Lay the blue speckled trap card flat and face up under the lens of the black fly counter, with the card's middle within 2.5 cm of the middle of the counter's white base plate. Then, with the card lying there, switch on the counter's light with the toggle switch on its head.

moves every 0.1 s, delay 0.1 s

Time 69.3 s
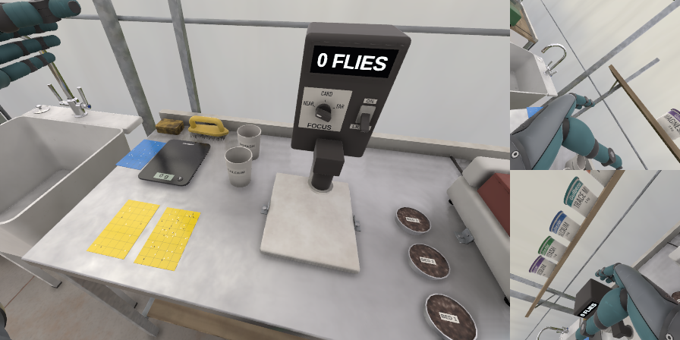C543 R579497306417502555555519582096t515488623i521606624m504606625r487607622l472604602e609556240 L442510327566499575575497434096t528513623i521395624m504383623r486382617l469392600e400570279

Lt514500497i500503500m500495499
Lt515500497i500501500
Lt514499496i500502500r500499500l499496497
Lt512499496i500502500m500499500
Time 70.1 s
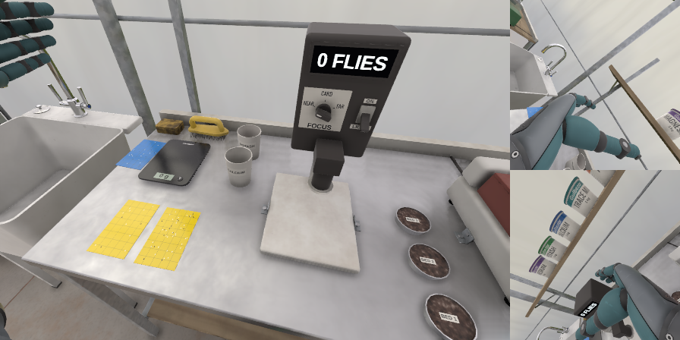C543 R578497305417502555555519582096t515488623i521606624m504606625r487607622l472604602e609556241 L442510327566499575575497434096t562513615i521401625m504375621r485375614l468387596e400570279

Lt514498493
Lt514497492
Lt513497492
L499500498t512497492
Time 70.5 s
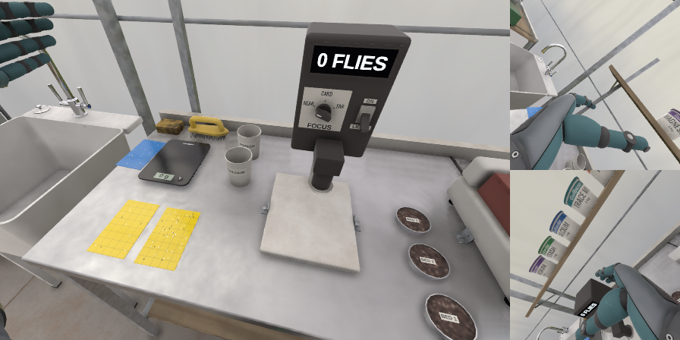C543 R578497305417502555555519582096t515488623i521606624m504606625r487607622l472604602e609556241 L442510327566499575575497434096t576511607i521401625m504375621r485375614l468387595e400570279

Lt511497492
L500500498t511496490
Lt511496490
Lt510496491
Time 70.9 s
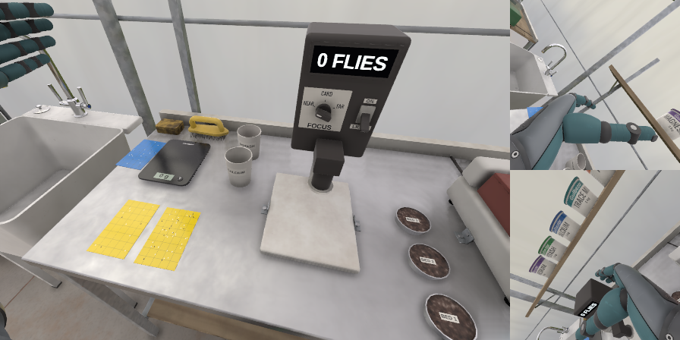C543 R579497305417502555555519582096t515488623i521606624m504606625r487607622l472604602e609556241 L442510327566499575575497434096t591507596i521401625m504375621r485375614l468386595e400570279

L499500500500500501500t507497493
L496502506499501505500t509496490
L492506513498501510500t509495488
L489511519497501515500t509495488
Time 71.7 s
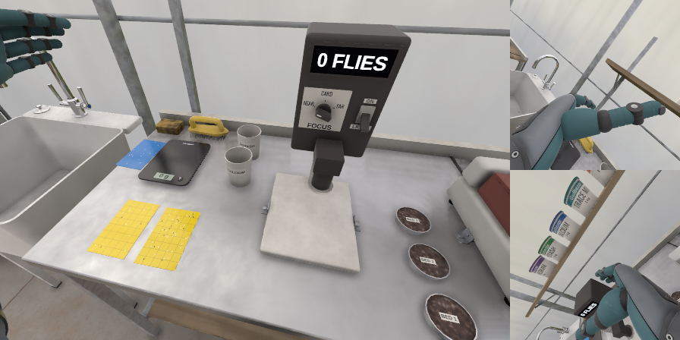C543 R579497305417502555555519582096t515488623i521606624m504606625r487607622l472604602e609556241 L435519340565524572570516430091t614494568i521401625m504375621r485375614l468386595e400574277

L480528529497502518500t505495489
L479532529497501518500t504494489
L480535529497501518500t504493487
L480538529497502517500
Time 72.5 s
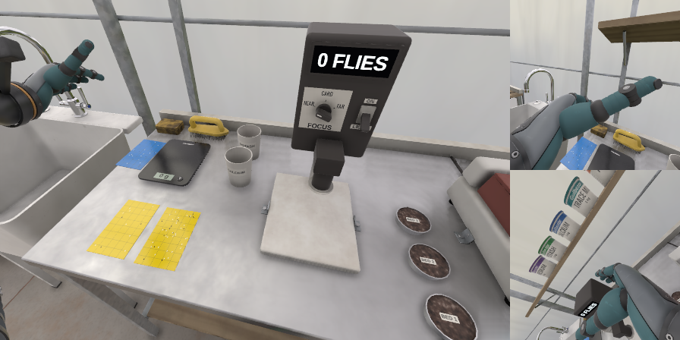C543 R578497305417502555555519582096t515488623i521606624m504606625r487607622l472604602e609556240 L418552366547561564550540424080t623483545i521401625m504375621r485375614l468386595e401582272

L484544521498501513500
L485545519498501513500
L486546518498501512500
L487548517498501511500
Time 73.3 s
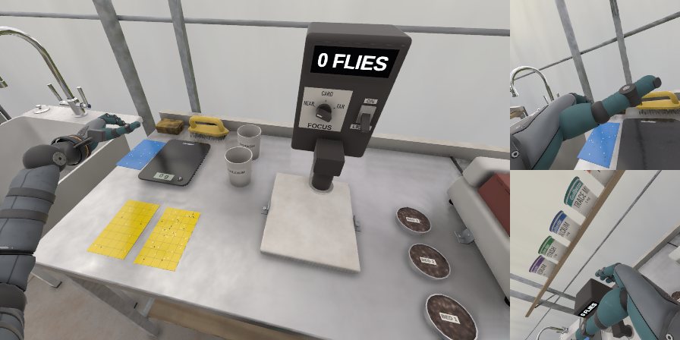C543 R578497305417502555555519582096t515488623i521606624m504606625r487607622l472604602e609556240 L405594383525578557531550419079t623482544i521401625m504375621r485375614l468386595e405588272

L492549511498501508500
L494543509499501506500
L496536506500500505500
L498528504500500504500
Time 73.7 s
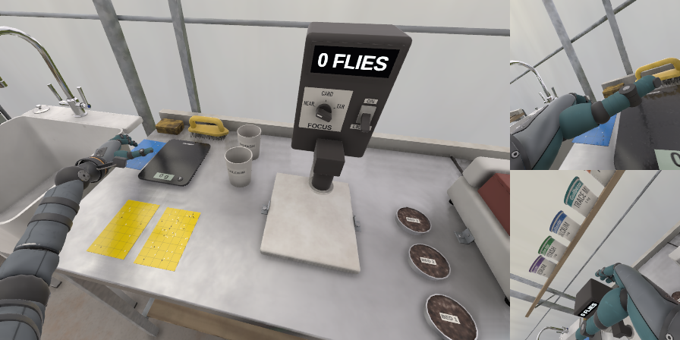C543 R578497305417502555555519582096t515488623i521606624m504606625r487607622l472604602e609556240 L401615388517582555524551417079t623482544i521401625m504375621r485375614l468386595e410591276

L499521503500500503500
L500510501
L500502499
hold
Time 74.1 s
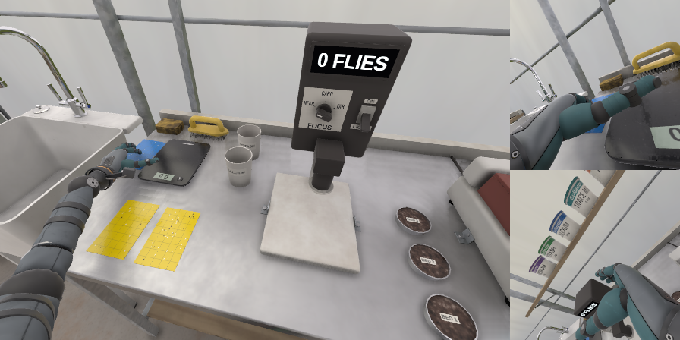C543 R578497305417502555555519582096t515488623i521606624m504606625r487607622l472604602e609556240 L401623390514582555522552417079t623482544i521401625m504375621r485375614l468386595e413592278

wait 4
L501498499
hold
hold
L500500498
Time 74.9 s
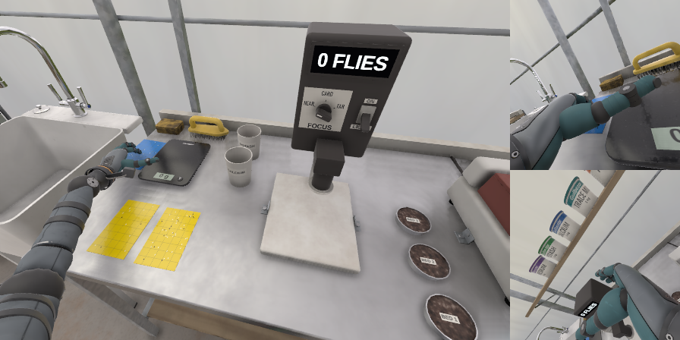C543 R578497305417502555555519582096t515488623i521606624m504606625r487607622l472604602e609556240 L401623390514582555523552417079t623482544i521401625m504375621r485375614l468386595e413592279

L498503498
L496506498
L498506498
L499506498
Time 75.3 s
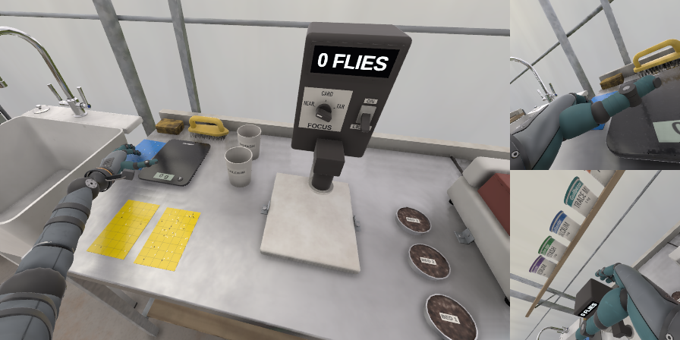C543 R578497305417502555555519582096t515488623i521606624m504606625r487607622l472604602e609556240 L399625390514582555523552417079t623482544i521401625m504375621r485375614l468386595e413592279

L500505498
L501502499
hold
L500500499i500501500
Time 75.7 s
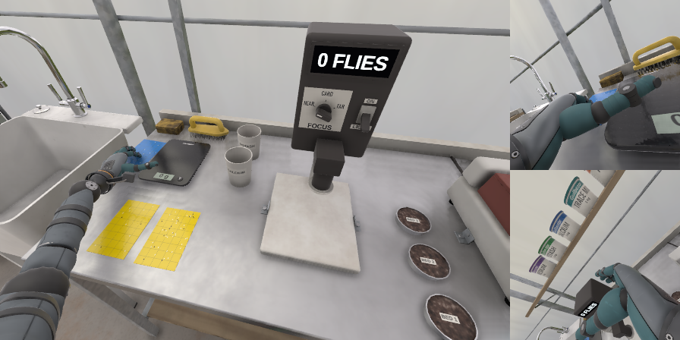C543 R578497305417502555555519582096t515488623i521606624m504606625r487607622l472604602e609556240 L399626390514582555523552418079t623482544i521401625m504375621r485375614l468386595e414592280

Li500502501
hold
Li500502501
R500500499
L500501498i500502500
hold
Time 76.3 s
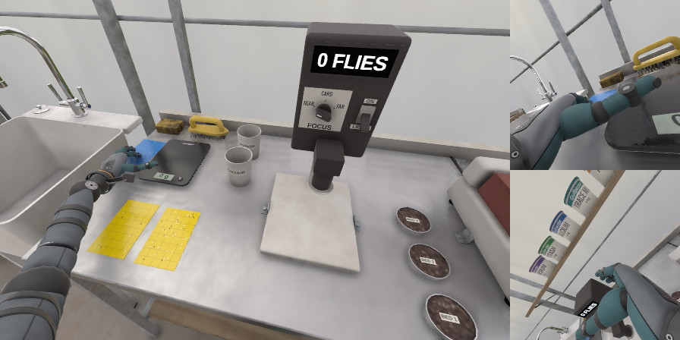C543 R578497305417502555555519582096t515488623i521606624m504606625r487607622l472604602e609556240 L399626390514582556523552418079t623482544i521401626m504375621r485375614l468386595e414592280

L501501498i499500499
Li499501499
Li499503500
Li499505501
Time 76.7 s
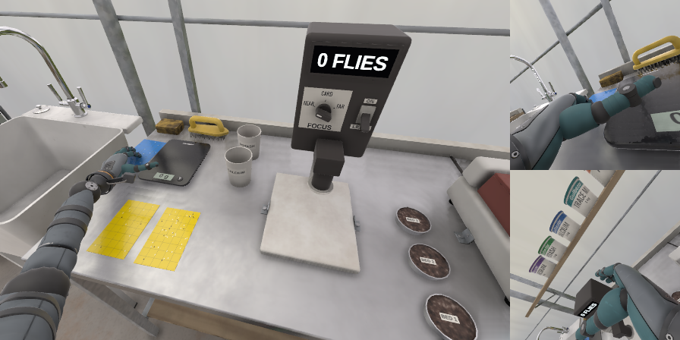C543 R578497305417502555555519582096t515488623i521606624m504606625r487607622l472604602e609556240 L399627389514582556523552418080t623482544i521400624m504375621r485375614l468386595e414592280

Li499506502
L499501495i500506502
L498502489i500506502
L496503480i501506502
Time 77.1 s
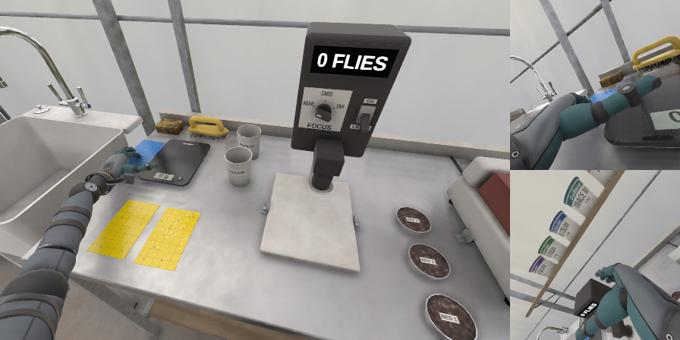C543 R578497305417502555555519582096t515488623i521606624m504606625r487607622l472604602e609556240 L399627388514582556522552418079t623482544i521401625m504375621r485375614l468386595e414593279

L495503472i500507502
L494503467i500508502
L494502466i498510502e482499467
L494502466i497507501
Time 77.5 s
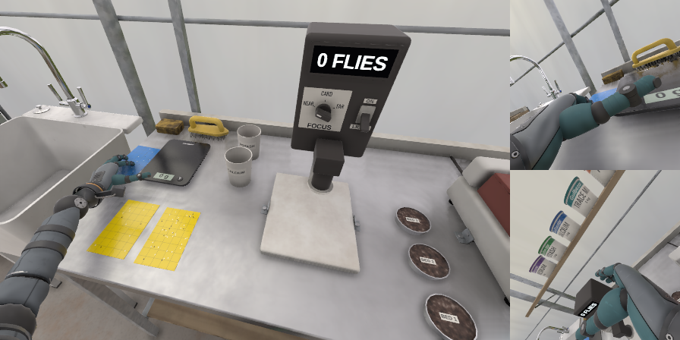C543 R578497305417502555555519582096t515488623i521606624m504606625r487607622l472604602e609556240 L397627377514581556523553418079t623482544i522400626m504375621r485375614l468386595e408595267

L495503467i496504500
L495503467i497500499
L494502466
L494502466i500504500
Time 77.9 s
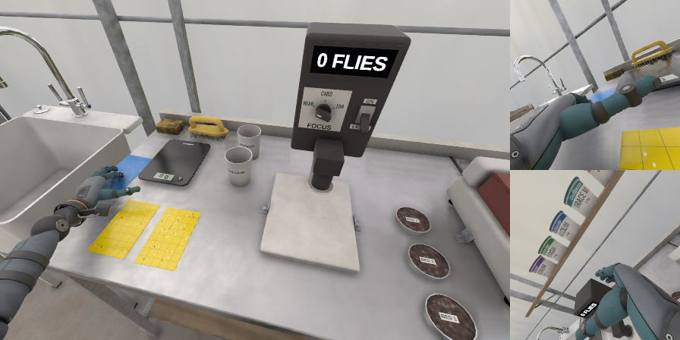C543 R579497305417502555555519582096t515488623i521606624m504606625r487607622l472604602e609556241 L394627363514582556523553418080t623482544i519398624m504375621r485375614l468386595e402594253

L494501467i501508501
L494501467i503511502
L494501467i503510503
L494502466i503506502
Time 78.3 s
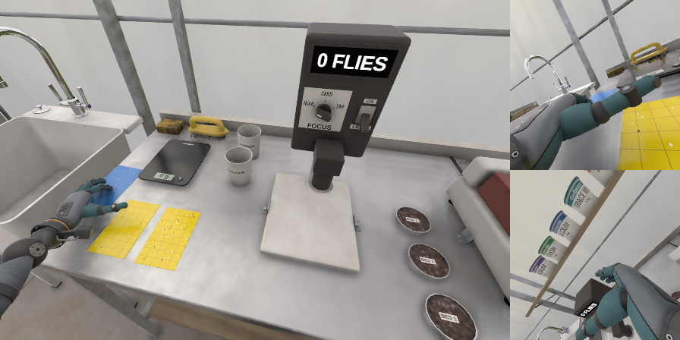C543 R579497306417502555555519582096t515488623i521606624m504606625r487607622l472604602e609556241 L392627349514582556523553418079t623482544i522401625m504375621r485375614l468386595e399591239

L494502466i500506502
L494503466i497506502
L493502466i494506502
L493502466i493508501
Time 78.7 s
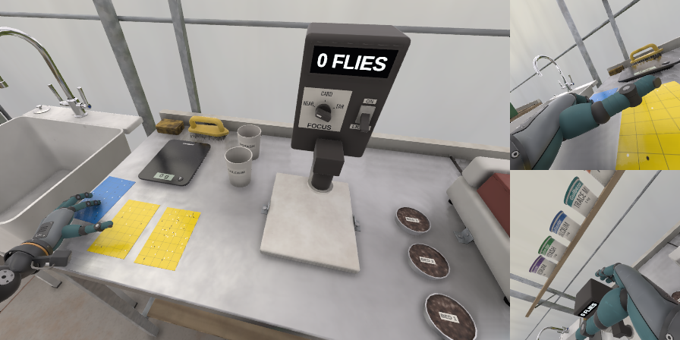C543 R579497306417502555555519582096t515488623i521606624m504606625r487607622l472604602e609556241 L389627335514582556523553418080t623482544i523400626m504375621r485375614l468386595e400590227

L494503467i493506500
L494503467i495500499
L493503466i499500499
L493502466i504502500
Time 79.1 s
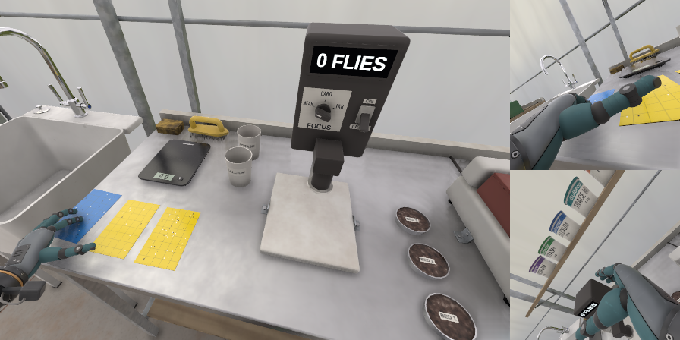C543 R579497306417502555555519582096t515488623i521606624m504606625r487607622l472604602e609556241 L386627321514582556523552418081t623482544i516398624m504375621r485375614l468386595e407593216

L493501466i507505501
L493501466499500500500i507511502
L494501467i506512503
L495501472i503509503e510497486
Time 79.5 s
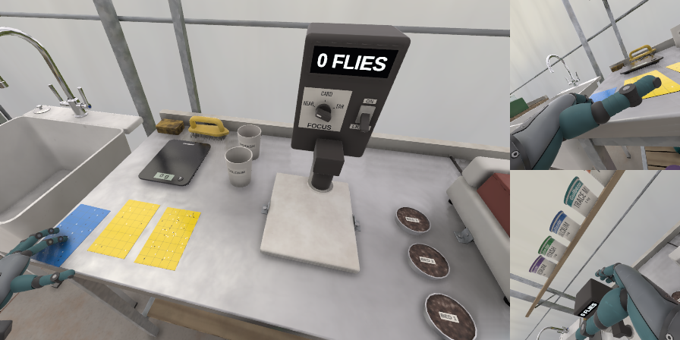C543 R579497306417502555555519582096t515488623i521606624m504606625r487607622l472604602e609556241 L384627309514582556522552418080t623482544i523399624m504375621r485375614l468386595e415595207

L496502479i498506502
L497499487i492506502
L498492493
L498489497i493507501e499496498
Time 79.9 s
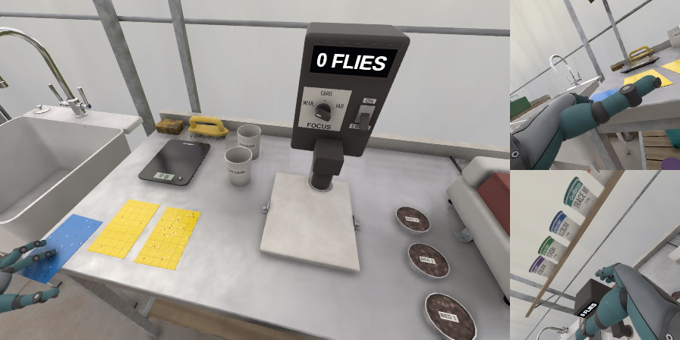C543 R579497306417502555555519582096t515488623i521606624m504606625r487607622l472604602e609556241 L382627300514582556522552418079t623482544i524402626m504375621r485375614l468386595e419594203

Li494499498
Li500495498
Li503494499
hold
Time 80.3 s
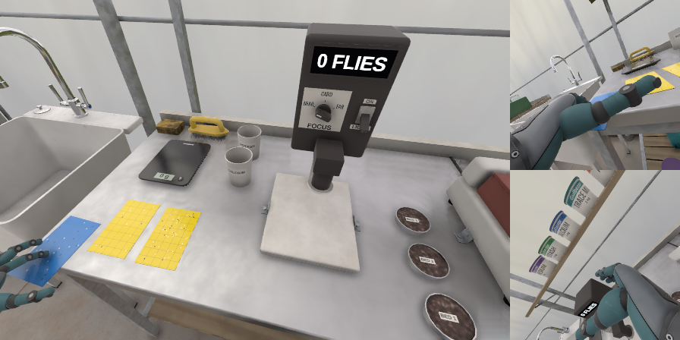C543 R579497306417502555555519582096t515488623i521606624m504606625r487607622l472604602e609557241 L382624300514582555523551417078t623482544i517404626m504375621r485375614l468386595e419593202

hold
Li501500500
L500499500
hold
hold
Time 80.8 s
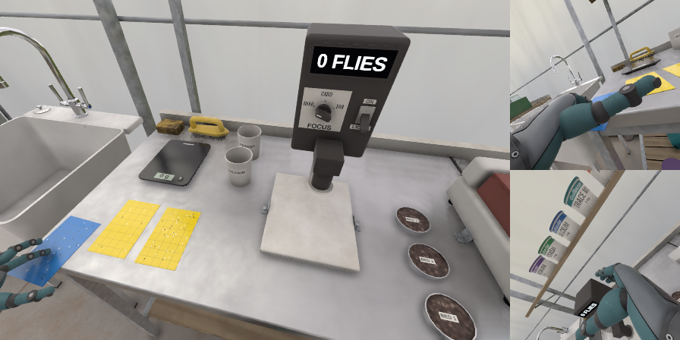C543 R579497306417502555555519582096t515488623i521606624m504606625r487607622l472604602e609557241 L382624300514582555523552417079t623482544i521402626m504375621r485375614l468386595e418593202

hold
L497497499507500504500t488514530i500504499m500525504r502524507l504513509
L495494498514501508500t466523556i500510500m500530504r502529507l504517511
L495496498516501509500t437522567i500511500m500525503r502525505l503515509
L495498499516501509500t414507551i500512500m500512500r501514501
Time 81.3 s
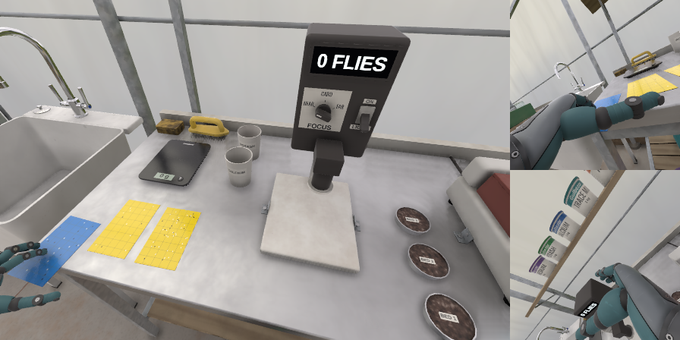C543 R579497306417502555555519582096t515488623i521606624m504606625r487607622l472604602e609557241 L381622300510577563519561423079t612496573i521407625m504395625r487395620l471397603e423599204

L494500499517500509500t424496527i500511500m500510500r500512500l501506503
L494501499517500509500i500511500m500512500r500513500l501508503
L494502499516501509500t481493501i500512500m500512500r500512500l501509503
L495502499514501509500t495492500i500512500m500512500r500512500l501509501
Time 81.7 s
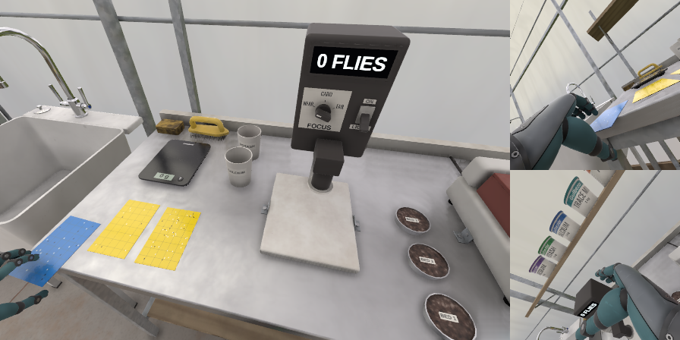C543 R579497306417502555555519582096t515488623i521606624m504606625r487607622l472604602e609557241 L378621301501559581509580441070t520501625i521421626m504412625r487413621l471408608e431609214

L497501499509500506500t499491500i500511500m500512500r500512500l501511500
Lt500490500i500506500m500512500r500512500l500511500
Lt500491500i500503500m500512500r500511500l500511500
Lt500490500m500505500r500505500l500512500
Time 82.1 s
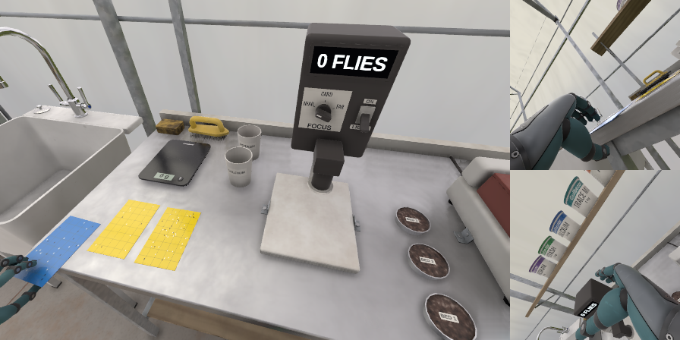C543 R579497306417502555555519582096t515488623i521606624m504606625r487607622l472604602e609557241 L377621301497547588501589453045t515492625i521434626m504427625r487428621l473422609e433612220

Lt500489500m500505500r500503500l500504500
Lt500487500l500505500
Lt500496499i500502499m500501499l500502500
L499500499t501488497i500507498m500504499
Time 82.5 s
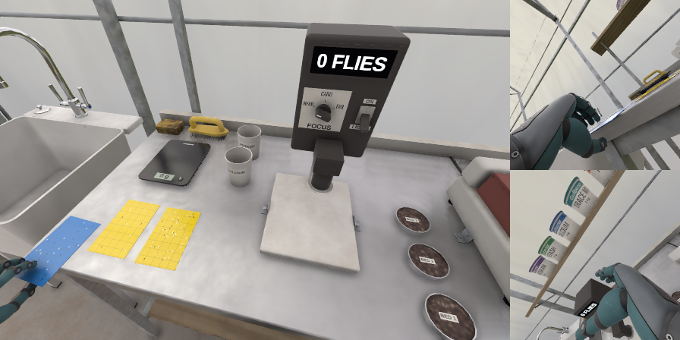C543 R579497306417502555555519582096t515488623i521606624m504606625r487607622l472604602e609557241 L377621301497547588501588453031t515481625i521435626m504434625r487434621l472431609e433612220

Lt500495500i500501500m500501500r500501500l500502500
Li500503501m500504501r500505500l500506500
Lt499499501i500502501m500504501
Lt500496500i500505500m500505500r500505500l500506500
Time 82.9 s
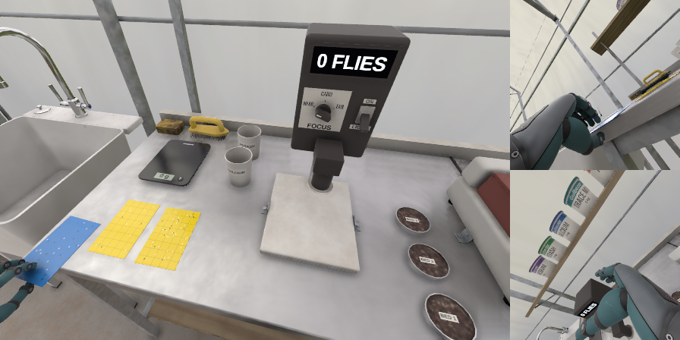C543 R579497306417502555555519582096t515488623i521606624m504606625r487607622l472604602e609557241 L377621301497547588501588453018t515471624i521438625m504437625r487436621l472435609e432612220

Lt500494500i500506500m500506500r500505500l500506500
Li500506500m500506500r500505500l500506500
Lt500495500i500506500m500505500r500505500l501506500
Lt500495500i500505500m500505500r500505500
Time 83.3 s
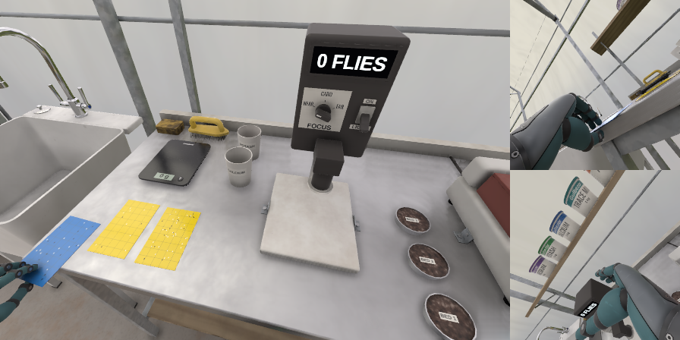C543 R579497306417502555555519582096t515488623i521606624m504606625r487607622l472604602e609557241 L376621301497547588501588453006t515466625i521445626m504444626r487443622l472443610e432612220

Lt500494500i500502500r500505500
L500495499t500494498i500505498m500502498r500507500l500505500
L500488500t501489496i500507497m500503498
L502479500t501486494i499510496m500504497
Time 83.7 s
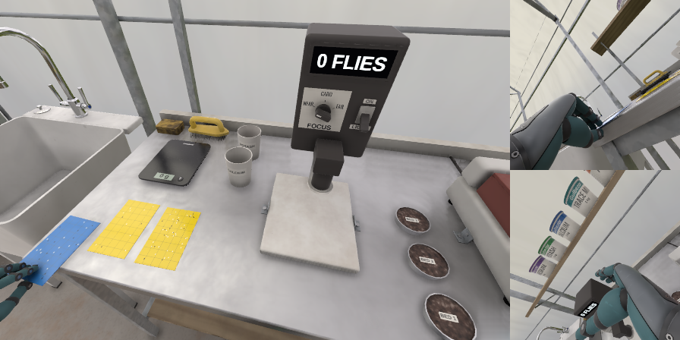C543 R579497306417502555555519582096t515488623i521606624m504606625r487607622l472604602e609557241 L377620301497547588501588453002t515464625i521447626m504447626r487449622l472447610e432612219

L505472500501500500500r501502499
L509466500503500500500t501487496i499511496m501504499r501502499e502496487
L513462501504501500500t501488496m501503499
L515464501504501500500
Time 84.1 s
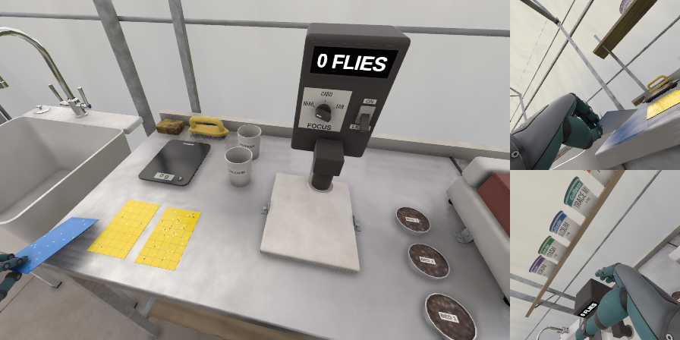C543 R579497306417502555555519582096t515488623i521606624m504606625r487607622l472604602e609556241 L379608301497545589501589455000t515461624i521448626m504449624r488452622l472451610e433611215

L514469501504500500500
L509481500
L503493500
hold
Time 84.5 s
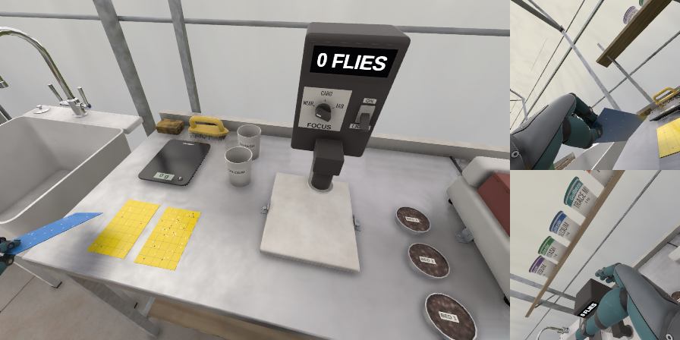C543 R579497306417502555555519582096t515488623i521606624m504606625r487607622l472604602e609556241 L384595302497541591501591459000t516460624i521448626m505450625r488452622l472451610e435610212

L499500499
L500500499501500500500
L509500503501501500500
L523499509501503500500
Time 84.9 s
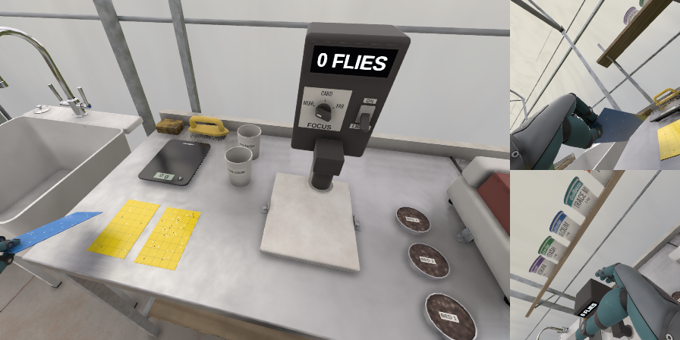C543 R579497306417502555555519582096t515488623i521606624m504606625r487607622l472604602e609556241 L385595302497541591501591459000t516460624i521448626m505450625r488452622l472451610e435610212

L535498514502504500500
L543498516503505499500e520504500
L546499517503505499500e518502498
L546498518502505500500m500501500r500503499e511498493
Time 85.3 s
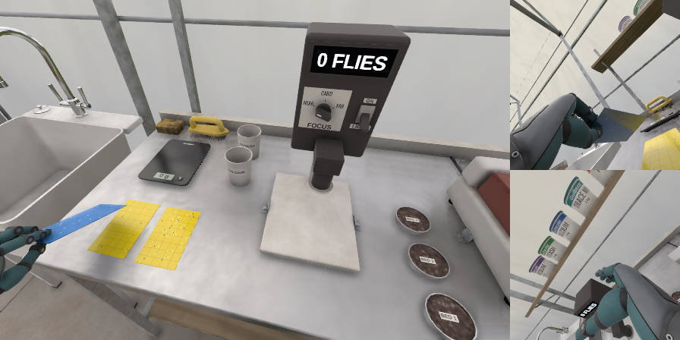C543 R579497306417502555555519582096t515488623i521606624m504606625r487607622l472604602e609556241 L399595308503538592499592462000t516460624i521448626m505450625r488452622l472451610e442612212

L545498518502506500500e502494489
L545499518503506500500e496493490
L545499518503506500500e496496494
L546499517502506500500e499500500
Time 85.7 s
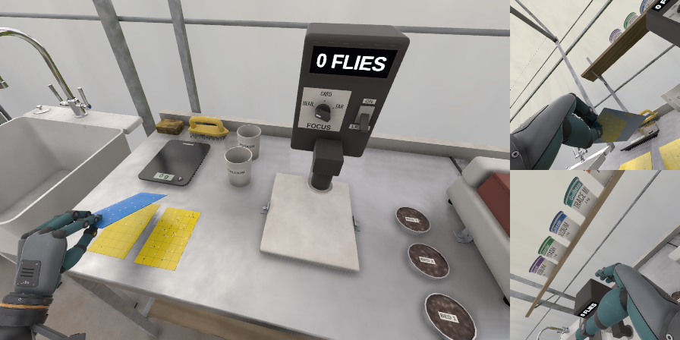C543 R579497306417502555555519582096t515488623i521606624m504606625r487607622l472604602e609556241 L420594316510535593496594465000t516460624i521448626m504449625r487452622l472451610e444610208

L547498515502506499500e500502502
L547498512502505499500e502503503
L547499508502506500500e502502502
L548499504501506500500e503501501
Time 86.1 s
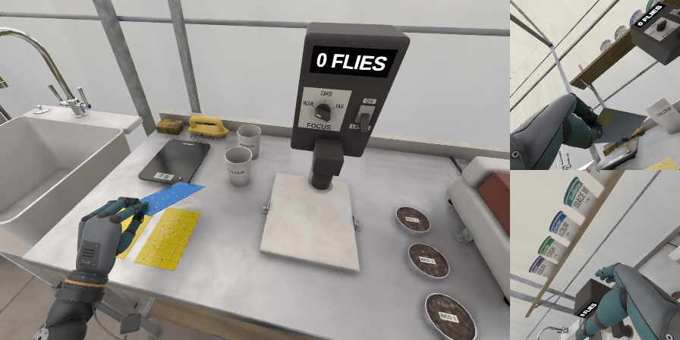C543 R579497306417502555555519582096t515488623i521606624m504606625r487607622l472604602e609556241 L442593323518532593494595469000t516460624i521448626m504449625r487452622l472451610e444610209

L549499499500506500500r501504498e503499498
L549500495500506500500e503498497
L548500493501506500500e502499497
L548500492500506500500e502500499
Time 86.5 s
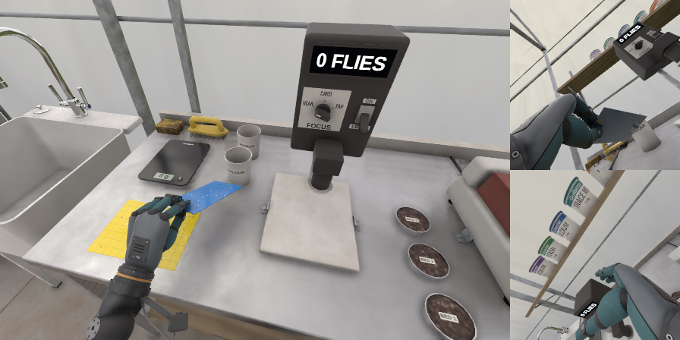C543 R579497306417502555555519582096t515488623i521606624m504606625r487607622l472604602e609556241 L464593323526531591491595470000t516461624i521448626m504450625r487453622l472451610e446610208

L548501493500506502500e507502502
L549501495501505504500e510504506
L549500498501505506500e507507512
L549500500501504508500e501510519
